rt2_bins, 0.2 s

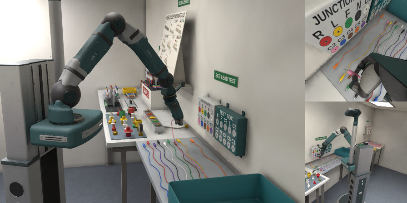R 441 408 138, -11 69 -71, 48 -59 -65, 1, tips 18 34 106, 18 56 108, 7 44 65. Base. Camera 652 -1091 575, -21 95 -22, 98 22 0

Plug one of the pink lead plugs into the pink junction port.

0 142 132 126 128 136 106 255 128 128 128 128 128 128 128 128 128 128 128 128
